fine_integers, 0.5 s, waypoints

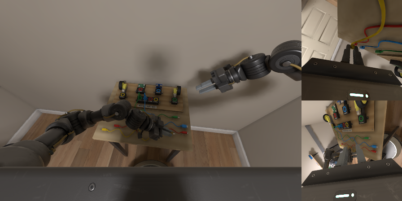R 482 -245 1018, 8 70 -71, -9 -70 -71, 25. L 323 -99 851, -10 -80 -59, 98 2 -19, 11. Base. Head 0 54. Camera 123 0 1422, 59 0 -81, 0 -100 0
48207,-24502,101816,-23543,1443,-551,2477,32315,-9871,85124,16092,18093,-10072,1076,0,0,0,-4,9437

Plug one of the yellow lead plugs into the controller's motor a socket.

48212,-24490,101816,-23543,1445,-550,2477,39538,-6229,89866,3549,27592,-11732,0,-11,0,-3,5,9434
